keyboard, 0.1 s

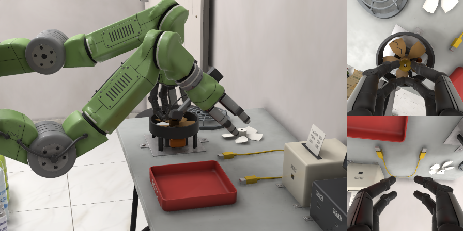R 137 487 1226, 64 73 25, -36 0 93, 36, tips 18 -26 147, 18 26 146, -18 26 146, -18 -26 147. L -13 528 1363, 0 100 0, 65 0 -76, 17, tips 18 16 145, 18 -17 145, -18 -5 141, -18 5 141. Base. Camera 609, 0 36 93, 100 0 0

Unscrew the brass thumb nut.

L> d3 s1 q12 x15
